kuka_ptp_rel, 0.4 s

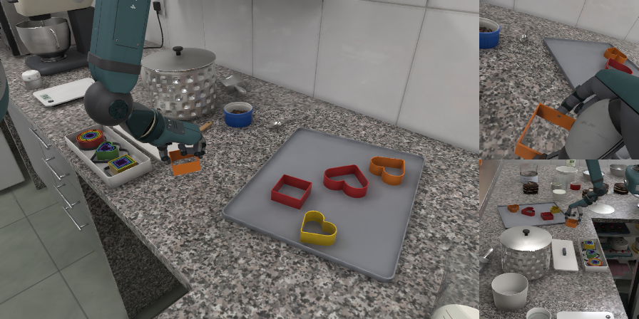R joints -9 64 138 -64 34, 416 91 82, 11 36 -93, 96 -29 0, 37, tips 15 11 124, 16 81 126, 6 44 68. Torso joints 896. Base. Camera 190 -519 498, 43 71 -56, 84 -53 -3

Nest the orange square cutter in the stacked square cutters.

PTP_REL {A1 -14.52, A2 1.67, A3 2.80, A4 -4.39, A5 -0.31}
GRIP(21.7)
